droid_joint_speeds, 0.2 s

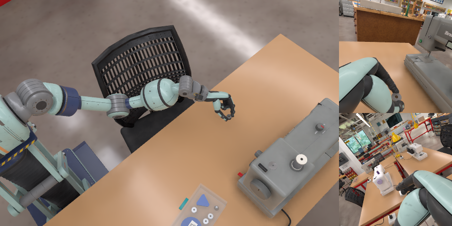R joints 139 40 -61 124 -86 93 -34, 333 -41 650, 40 78 -48, 87 -48 -7, 96, tips 15 -12 123, 21 106 124, 4 106 125, -13 107 122. L joints 11 38 48 84 25 -64 50, 471 762 141, 69 -10 -72, -13 -99 1, 6, tips 16 -32 124, 15 -61 125, 7 -44 66, -10 -42 58. Torso joints 388. Camera 818 272 1265, -41 25 -88, 65 76 -8

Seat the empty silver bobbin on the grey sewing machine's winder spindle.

[-0.04, 0.02, 0.00, 0.08, -0.02, -0.01, 0.05, 0.00, 0.000, 0.000, 0.000, 0.000, 0.000, 0.000, 0.000, 0.000, 0.000, 0.000, 0.000, 0.000, -0.02, -0.02, -0.01, -0.03, 0.00, 0.05, -0.01, 1.00, 0.000, 0.000, 0.000, 0.000, 0.000, 0.000, 0.000, 0.000, 0.000, 0.000, 0.000, 0.000, 0.065]
